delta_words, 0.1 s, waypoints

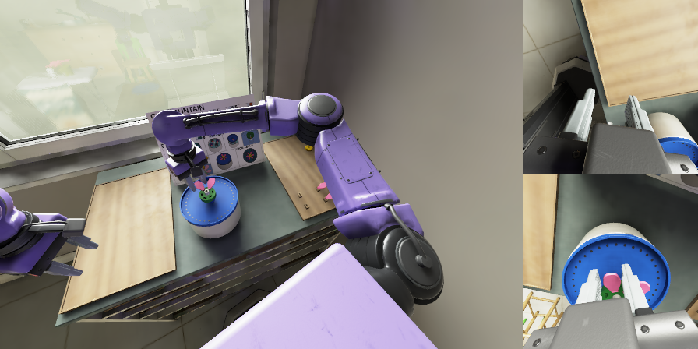R -210 454 344, 1 100 -1, 67 0 74, 30. L -401 414 106, 0 100 0, 2 0 100, 44. Base. Head -32 50. Camera 612, 0 77 64, 100 0 0

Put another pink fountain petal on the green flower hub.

R right 0 tipaway 0 L right 0 tipaway 0 B500500500 E500500
